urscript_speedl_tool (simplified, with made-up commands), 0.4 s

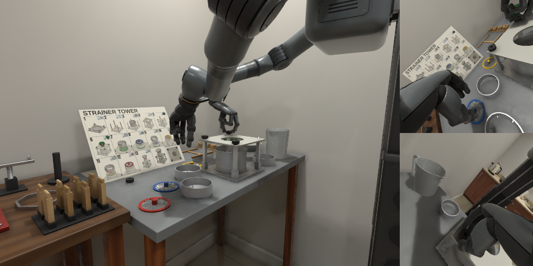R 134 150 1069, 1 100 0, 87 -1 -49, 26, tips 17 26 123, 26 69 124, 6 68 124, -13 40 67. L -51 146 767, 0 100 -3, 53 -2 -85, 38, tips 17 -19 124, 26 -74 124, 6 -74 124, -13 -40 66. Base. Camera 312, 0 15 99, 100 0 0

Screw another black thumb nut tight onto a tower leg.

right: speedl(in_tool([0.003, 0.002, 0.003, 0.01, 0.02, 1.20]), a=5)
right: rq_move(232)
right: set_thumb([0.002, 0.024, -0.005])
right: set_index([-0.001, -0.008, -0.002])
right: set_middle([0.000, -0.009, -0.004])
right: set_ring([0.000, 0.000, -0.005])
left: speedl(in_tool([0.000, 0.000, 0.000, 0.00, 0.00, 0.00]), a=5)
left: rq_move(154)
left: set_thumb([0.000, 0.000, 0.000])
left: set_index([0.000, 0.000, 0.000])
left: set_middle([0.000, 0.000, 0.000])
left: set_ring([0.000, 0.000, 0.000])
set_base([0.000, 0.000, 0.000])
